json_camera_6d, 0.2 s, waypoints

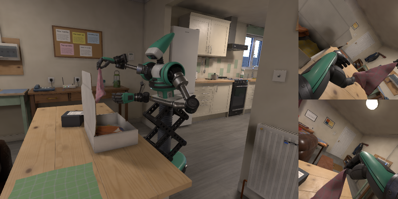R -390 -239 1277, -60 80 -9, -74 -59 -32, 0, tips 14 46 123, 21 53 126, 5 48 125, -12 47 122, -28 49 109. L -243 -38 1209, -87 -13 48, 50 -17 85, 42, tips 15 -18 125, 21 -75 125, 4 -75 125, -13 -76 122, -28 -77 109. Base. Camera 1205, 3 -98 -21
{"right": {"position": [-0.390, -0.239, 1.277], "rotation": [0.305, 0.126, -0.944, -0.739, -0.593, -0.318], "gripper": 0.000, "thumb": [0.014, 0.046, 0.123], "index": [0.021, 0.053, 0.126], "middle": [0.005, 0.048, 0.125], "ring": [-0.012, 0.047, 0.122], "little": [-0.028, 0.049, 0.109]}, "left": {"position": [-0.243, -0.038, 1.209], "rotation": [0.030, -0.977, -0.209, 0.496, -0.167, 0.852], "gripper": 0.042, "thumb": [0.015, -0.018, 0.125], "index": [0.021, -0.075, 0.125], "middle": [0.004, -0.075, 0.125], "ring": [-0.013, -0.076, 0.122], "little": [-0.028, -0.077, 0.109]}, "base": [0.000, 0.000, 0.000]}

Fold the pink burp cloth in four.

{"right": {"position": [-0.391, -0.239, 1.279], "rotation": [0.198, 0.130, -0.972, -0.794, -0.560, -0.237], "gripper": 0.000, "thumb": [0.020, 0.078, 0.104], "index": [0.019, 0.028, 0.114], "middle": [0.005, 0.037, 0.119], "ring": [-0.012, 0.046, 0.122], "little": [-0.028, 0.049, 0.109]}, "left": {"position": [-0.242, -0.037, 1.218], "rotation": [0.029, -0.977, -0.210, 0.487, -0.170, 0.857], "gripper": 0.042, "thumb": [0.015, -0.018, 0.124], "index": [0.021, -0.075, 0.125], "middle": [0.004, -0.076, 0.125], "ring": [-0.013, -0.075, 0.121], "little": [-0.028, -0.077, 0.109]}, "base": [0.000, 0.000, 0.000]}
